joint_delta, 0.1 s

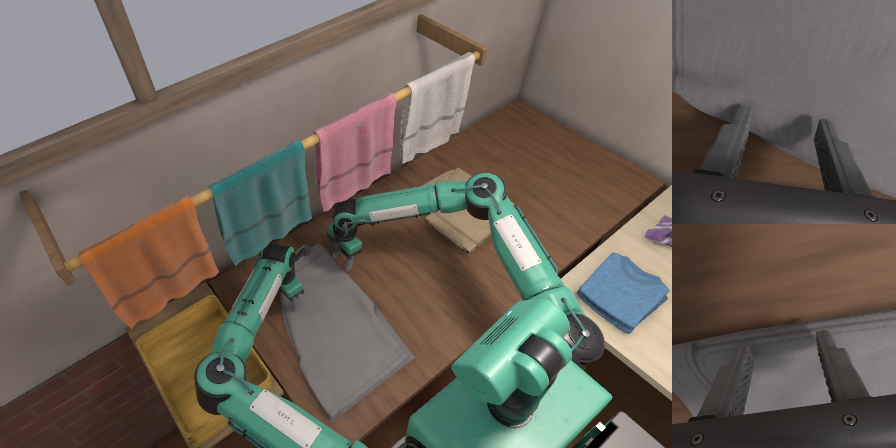R joints 103 22 -113 76 -70 71 -41, 690 -94 52, 0 9 -100, -100 0 0, 50. L joints 96 24 -103 78 101 -78 -38, 682 102 45, -1 -7 -100, -100 0 1, 50. Torso joints 465. Base. Camera -29 412 1258, 54 -37 -76, -60 -80 -4

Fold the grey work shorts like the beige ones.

R476463511409510511452500 L488449503403510500454500 T501 B500500500
